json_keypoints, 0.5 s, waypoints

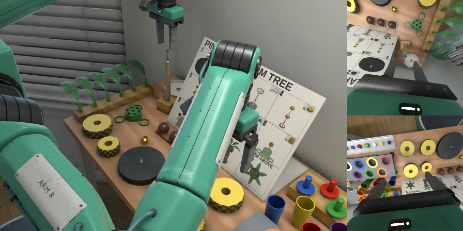R 407 -523 243, 0 0 -100, 0 100 0, 110. L 618 -83 266, 0 -1 -100, 0 100 -1, 46. Camera -1 -835 727, 52 60 -61, 76 -65 0
{"right": {"points": [407.5, -522.8, 363.3, 407.2, -587.6, 243.2, 407.2, -457.6, 243.4]}, "left": {"points": [618.0, -81.9, 386.3, 618.3, -50.2, 265.9, 618.3, -116.3, 266.7]}}

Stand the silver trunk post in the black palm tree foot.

{"right": {"points": [407.4, -522.8, 363.2, 407.3, -587.7, 243.2, 407.2, -457.7, 243.3]}, "left": {"points": [619.1, -85.5, 302.3, 619.3, -52.6, 182.3, 619.4, -118.7, 182.4]}}
